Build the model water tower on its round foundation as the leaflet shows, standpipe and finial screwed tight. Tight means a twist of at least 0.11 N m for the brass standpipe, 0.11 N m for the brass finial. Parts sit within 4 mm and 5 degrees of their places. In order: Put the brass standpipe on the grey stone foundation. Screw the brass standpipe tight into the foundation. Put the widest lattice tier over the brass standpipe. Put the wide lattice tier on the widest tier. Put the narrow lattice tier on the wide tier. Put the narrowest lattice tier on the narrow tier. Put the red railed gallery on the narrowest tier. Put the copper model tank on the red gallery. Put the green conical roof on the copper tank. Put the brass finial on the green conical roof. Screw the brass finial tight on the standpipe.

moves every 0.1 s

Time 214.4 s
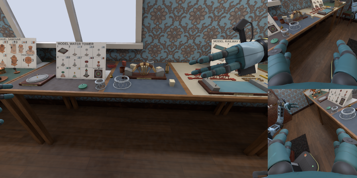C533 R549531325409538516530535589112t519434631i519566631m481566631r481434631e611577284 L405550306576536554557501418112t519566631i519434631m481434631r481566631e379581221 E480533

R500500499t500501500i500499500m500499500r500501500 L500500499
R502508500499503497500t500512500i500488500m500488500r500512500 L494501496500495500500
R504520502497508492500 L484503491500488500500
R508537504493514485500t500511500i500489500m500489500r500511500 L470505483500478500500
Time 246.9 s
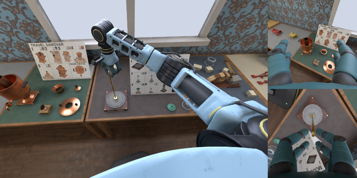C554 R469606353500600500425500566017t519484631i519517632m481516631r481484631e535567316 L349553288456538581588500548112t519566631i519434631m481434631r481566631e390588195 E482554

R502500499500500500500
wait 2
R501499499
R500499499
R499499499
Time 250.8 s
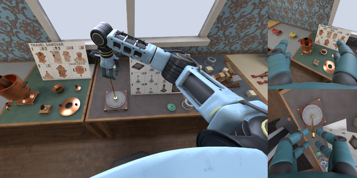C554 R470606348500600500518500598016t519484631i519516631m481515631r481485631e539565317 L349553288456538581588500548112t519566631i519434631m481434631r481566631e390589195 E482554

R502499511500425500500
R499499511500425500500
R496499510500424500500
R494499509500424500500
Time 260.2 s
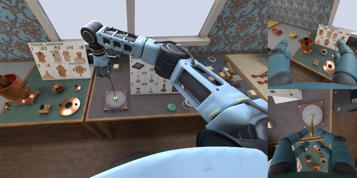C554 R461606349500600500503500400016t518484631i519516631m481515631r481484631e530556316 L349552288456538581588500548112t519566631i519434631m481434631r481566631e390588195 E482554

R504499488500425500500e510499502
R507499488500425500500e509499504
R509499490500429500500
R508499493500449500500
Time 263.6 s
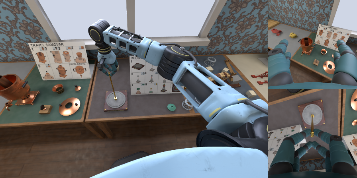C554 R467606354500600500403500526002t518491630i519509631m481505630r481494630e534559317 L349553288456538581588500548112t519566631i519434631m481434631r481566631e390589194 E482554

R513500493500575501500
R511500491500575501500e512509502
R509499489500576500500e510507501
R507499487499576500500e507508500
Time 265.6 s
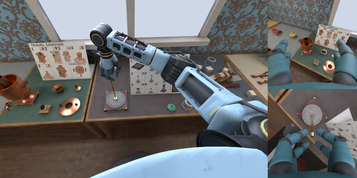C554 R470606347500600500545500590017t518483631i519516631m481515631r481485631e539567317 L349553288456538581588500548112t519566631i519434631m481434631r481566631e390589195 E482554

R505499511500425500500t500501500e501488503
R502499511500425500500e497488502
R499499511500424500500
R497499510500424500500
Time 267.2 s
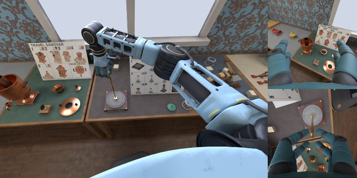C554 R461606350500600500493500400016t518484631i519516630m481516631r481484631e530557316 L349553288456538581588500548112t519566631i519434631m481434631r481566631e390589195 E482554

R503499487500425500500
R506499488500425500500
R508499489500425500500
R509499492500438500500
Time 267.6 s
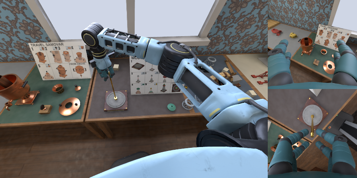C554 R462606346500600501572500431016t518484631i519516630m481516631r481484631e533556317 L349553288456538581588500548112t519566631i519434631m481434631r481566631e390588195 E482554

R506499495500461500500
R504499497
hold
hold
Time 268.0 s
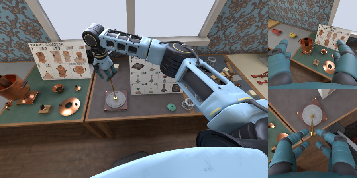C554 R463606345500600500586500450016t518484631i519516630m481516631r481484631e535557318 L349553288456538581588500548112t519566631i519434631m481434631r481566631e390588195 E482554

hold
Rt500504500i500497500m500495500r500504500
hold
Rt500504500
Rt500504500i500496500m500495500r500504500
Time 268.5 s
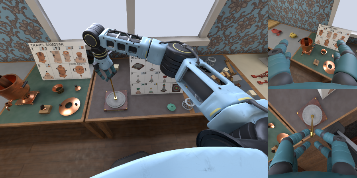C554 R463606345500600500586500450010t518488631i519514630m481512631r481488631e535557318 L349553288456538581588500548112t519566631i519434631m481434631r481566631e390588195 E482554

Rt500504500m500495500r500504500
Rt501500500i500497500m500495500r500504500
Rt500499500i500497500m500495500r500504500
R502500499i500496500m500496500r500504500
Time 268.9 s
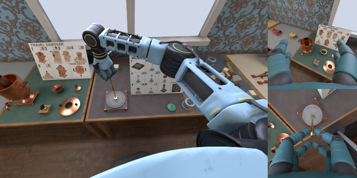C554 R463606345500600500586500450007t519488631i519511631m481507631r481492631e535557318 L349553288456538581588500548112t519566631i519434631m481434631r481566631e390588195 E482554

Rr500504500
Rt500504499i500497499m500495498r500504498
Rt500510496i500489495m500487493r500512494
Rt500515493i500481489m500479487r500520488
R501500500500504500500t500515492i500478488m500477486r500522487
R499499502500524500500t500515493i500478488
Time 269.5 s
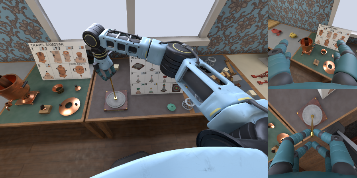C554 R463606345500600500586500449002t518491630i519509630m481504630r481494630e535557318 L349553288456538581588500548112t519566631i519434631m481434631r481566631e390588195 E482554

R496499505500546500500
R495499507500563501500e488499496
R496499509500570501500e488497496
R498499510500573501500
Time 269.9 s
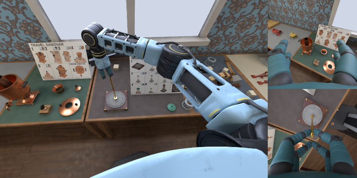C554 R461607348500600500530500405002t518491630i519509630m481504630r481494630e531557316 L349553288456538581588500548112t519566631i519434631m481434631r481566631e390589195 E482554

R501499511500573500500
R503499511500573500500
R506499510500573500500
R508499509500573500500
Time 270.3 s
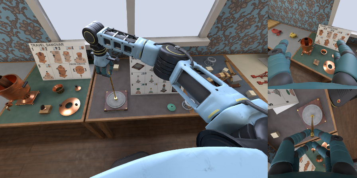C554 R462607351500600500456500410002t518491630i519509630m481504630r481494630e530557316 L349553288456538581588500548112t519566631i519434631m481434631r481566631e390589195 E482554

R510499507500574500500e503499501
R512499505500574500500
R513499503501573500500
R514499501500573500500
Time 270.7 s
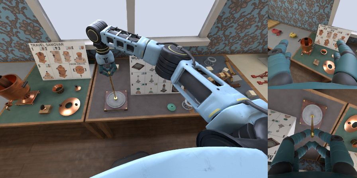C554 R465606354500600500403500475002t518491630i519509630m481504630r481494630e532558316 L349553288456538581588500548112t519566631i519434631m481434631r481566631e390589195 E482554

R514499498500573500500
R513499496500573500500
R512499493500573500500e512507502
R511499491500573500500e511506502
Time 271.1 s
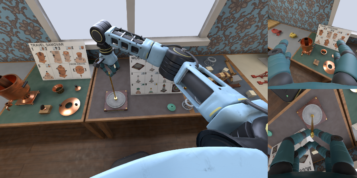C554 R468606353500600500417500556002t518491630i519509630m481504630r481494630e536561317 L349553288456538581588500548112t519566631i519434631m481434631r481566631e390589195 E482554

R509500489500574501500
R507500488500574501500
R505500488500573501500t501513494i499478488
R502499487499573500500i499478487
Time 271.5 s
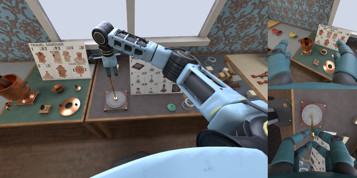C554 R470606350500600501489499599002t518491630i519509630m481504630r481494630e540564318 L349553288456538581588500548112t519566631i519434631m481434631r481566631e390589195 E482554

R499499488499573500500e498508497
R496499488499573500500e494506497
R494499490500573500500e493506496
R493499491500574500500e490507495
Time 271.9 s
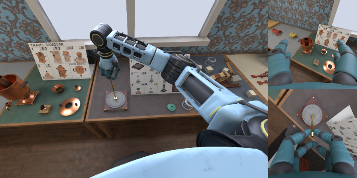C554 R469606346500600500568500573002t519491630i519509630m481504630r481494630e539567317 L349553288456538581588500548112t519566631i519434631m481434631r481566631e390589195 E482554

R492499493500570500500t500510495i499483491m500483490r500516491e488506495
R494499496500549500500t500504499i500494498m500494498r500506498
R499500498501521500500t500499500i500501500m500501500r500499500
R504499500501484500500t500497500i500503500m500503500r500497500
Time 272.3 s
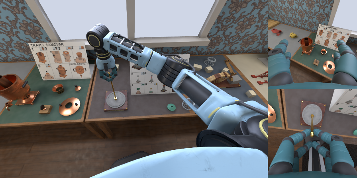C554 R467606345500600500598500520004t518490631i519510631m481505631r481493631e536568316 L349553288456538581588500548112t519566631i519434631m481434631r481566631e390589195 E482554

R509500502500454500500t500495500i500505500m500505500r500495500
R511499505500436500500t500494500i500506500m500509500r500493500
R510500507500429500500t500496500i500504500
R509500509500427500500t500499500r500495500
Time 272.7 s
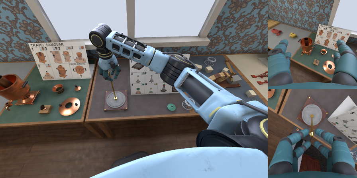C554 R469607346500600500568500573015t518484631i519515631m481513631r481487631e539567317 L349553289456538581588500548112t519566631i519434631m481434631r481566631e390589195 E482554

R506499510500426500500m500503500e503487504
R504499511500426500500m500502500
R502499511500426500500
R499499510500426500500
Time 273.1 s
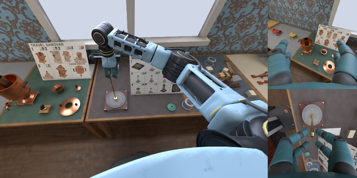C554 R470607350500600500488500599015t518484631i519516631m481516631r481484631e539563318 L349553288456538581588500548112t519566631i519434631m481434631r481566631e390589195 E482554

R497499509500426500500
R494499508500426500500
R493499507500426500500
R491499505500426500500
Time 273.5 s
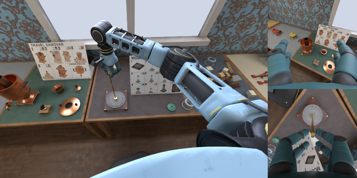C554 R468606353500600500416500555015t518484631i519516631m481516631r481484631e536561317 L349553288456538581588500548112t519566631i519434631m481434631r481566631e390589195 E482554

R490499503500426500500e485489496
R490499500500426500500e486490496
R490499497501426500500e488491497
R491499494501426500500
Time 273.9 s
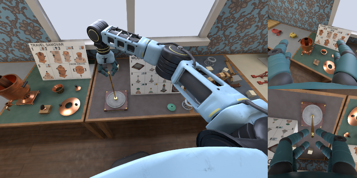C554 R464606354500600500404500472015t518484631i519516631m481516631r481484631e532558316 L349553288456538581588500548112t519566631i519434631m481434631r481566631e390588195 E482554

R492499493500426500500
R493499491500426500500
R495500490500430500500
R498500492500450500500
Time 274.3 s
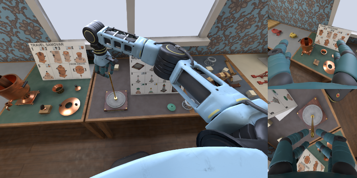C554 R461606351500600500459500409015t518484631i519516631m481516631r481484631e530557316 L349553288456538581588500548112t519566631i519434631m481434631r481566631e390588195 E482554

R500500495
hold
hold
hold
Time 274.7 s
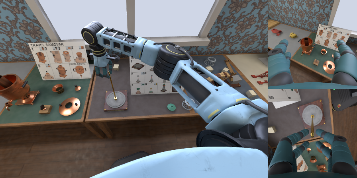C554 R461606350500600500481500402015t518484631i519516631m481516631r481484631e530557316 L349553288456538581588500548112t519566631i519434631m481434631r481566631e390588195 E482554

R502499499500500501500
hold
hold
hold
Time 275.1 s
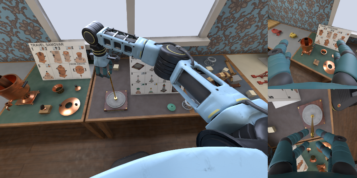C554 R461606350500600500481500402015t518484631i519516631m481516631r481484631e530557316 L349553288456538581588500548112t519566631i519434631m481434631r481566631e390588195 E482554

R502499499502502505500t500490500i500510500m500509500r500491500
R503499499504504511500
R505499499506507519500e545511511
R507498499507510525500i500504500e557517509
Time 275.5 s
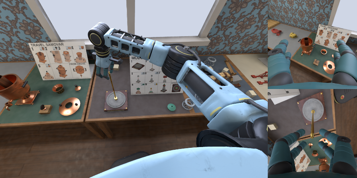C554 R461606351486599506475502403033t518475631i519525631m481524631r481476631e538559318 L349553288456538581588500548112t519566631i519434631m481434631r481566631e390589195 E482554

R508499499508510529500e562523504
R508501498508509531500e562527498
R508504498509506532500e561528492
R507509497510503532500
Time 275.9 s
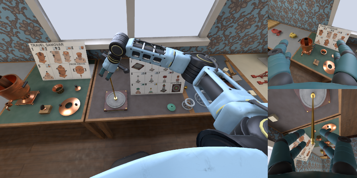C554 R462607351454587518465501406034t518474631i519525631m481525631r481475631e558567319 L349553288456538581588500548112t519566631i519434631m481434631r481566631e390589195 E482554

R507516496511501531500
R507524496511500529500
R506538497508500522500
R505553498
